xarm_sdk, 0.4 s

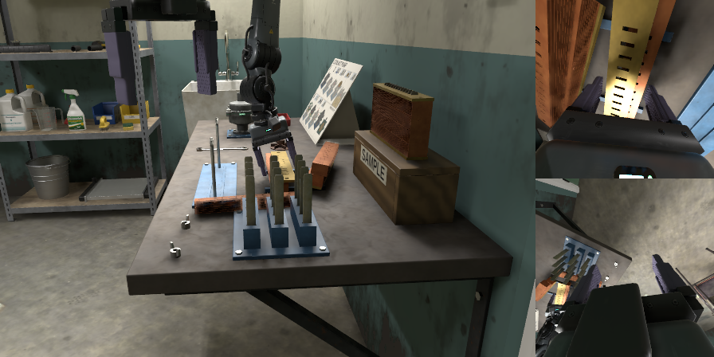R 463 1 315, 0 0 -100, 0 -100 0, 94. L 139 495 39, 16 20 -97, -62 -74 -25, 74. Base. Camera 903 -254 374, -69 64 -33, 68 73 -2
right.set_servo_cartesian([463.3, 1.2, 314.6, 180.0, 0.0, 0.0])
right.set_gripper_position(850)
left.set_servo_cartesian([138.9, 495.1, 38.8, -165.4, 0.2, -39.8])
left.set_gripper_position(670)
base.move(0.0, 0.0, 0.0)

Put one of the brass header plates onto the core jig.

right.set_servo_cartesian([463.1, 1.5, 314.3, 180.0, 0.0, 0.0])
left.set_servo_cartesian([130.6, 494.6, 91.9, -174.9, -0.1, -39.8])
left.set_gripper_position(579)
base.move(0.0, -0.1, 0.0)
